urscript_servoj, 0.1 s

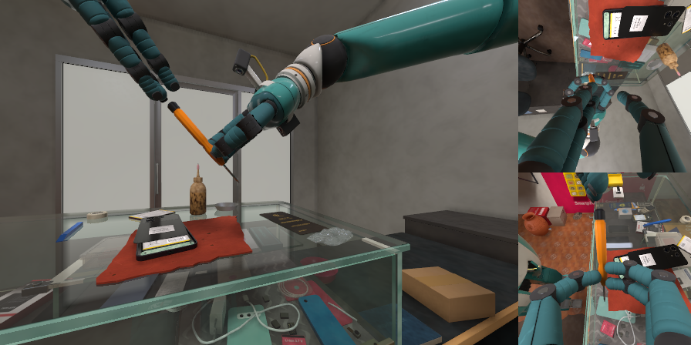R joints 113 76 -95 112 146 -44 37, 418 -62 134, 3 75 -67, 100 -2 2, 4, tips 0 -13 129, 12 8 131, -12 8 130. L joints 114 65 -72 108 -61 59 75, 428 5 225, 21 -62 -76, 98 14 15, 28, tips 0 28 152, 12 -19 157, -12 -15 157. Torso joints 484. Base. Head -22 0. Camera 191 -34 114, 92 -38 0, -38 -92 0
servoj([1.9727, 1.3336, -1.6519, 1.9575, 2.5549, -0.7666, 0.6541]) # right
rq_move(247) # right
set_thumb([0.000, -0.013, 0.129]) # right
set_index([0.012, 0.008, 0.131]) # right
set_middle([-0.012, 0.008, 0.130]) # right
servoj([1.9946, 1.1421, -1.2496, 1.8778, -1.0598, 1.0227, 1.3099]) # left
rq_move(199) # left
set_thumb([0.000, 0.028, 0.152]) # left
set_index([0.012, -0.019, 0.157]) # left
set_middle([-0.012, -0.015, 0.157]) # left
set_torso([0.484])
set_base([0.000, 0.000, 0.0000])
set_head([-0.3912, 0.0005])

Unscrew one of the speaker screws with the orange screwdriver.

rq_move(255) # right
set_thumb([0.000, -0.005, 0.125]) # right
set_index([0.012, 0.002, 0.127]) # right
set_middle([-0.012, 0.000, 0.125]) # right
rq_move(188) # left
set_thumb([0.000, 0.033, 0.151]) # left
set_middle([-0.012, -0.014, 0.157]) # left
